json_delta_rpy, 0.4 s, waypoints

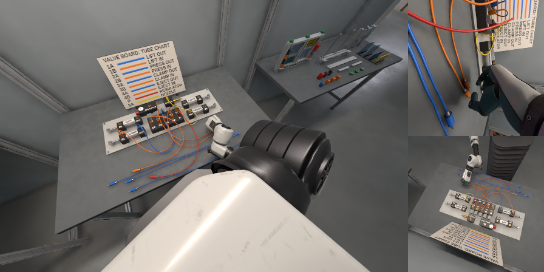R 301 -419 30, 5 -61 -79, 100 8 0, 9, tips 18 30 106, 18 65 107, 6 43 74, -10 40 66, -21 39 59. Base. Head -45 60. Camera 37 -52 695, 35 -35 -87, -71 -71 0

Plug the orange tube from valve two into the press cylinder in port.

{"arm": {"position": {"x": 10.6, "y": 12.8, "z": -11.3}, "rotation": {"roll": 0.1, "pitch": -0.1, "yaw": -8.3}, "thumb": {"thumb_x": 0.7, "thumb_y": -0.3, "thumb_z": -0.3}, "index": {"index_x": -0.1, "index_y": -0.6, "index_z": -0.1}, "middle": {"middle_x": 0.4, "middle_y": 0.1, "middle_z": -0.4}, "ring": {"ring_x": -0.1, "ring_y": -0.4, "ring_z": -0.5}, "little": {"little_x": 0.2, "little_y": 0.1, "little_z": -0.3}}, "base": {"forward": 0.2, "left": 0.0, "turn_left": 0.0}}
